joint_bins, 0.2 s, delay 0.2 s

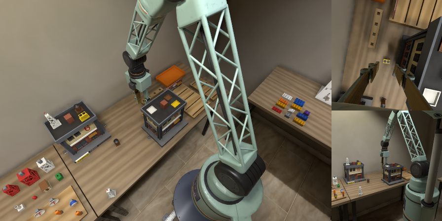R joints 45 29 119 0 32 -98, 476 -451 122, -1 1 -100, -80 60 2, 60. Torso joints 30. Base. Camera 308 202 930, 2 -60 -80, -100 -4 1

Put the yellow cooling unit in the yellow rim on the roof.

128 134 129 128 121 128 87 128 128 128 128
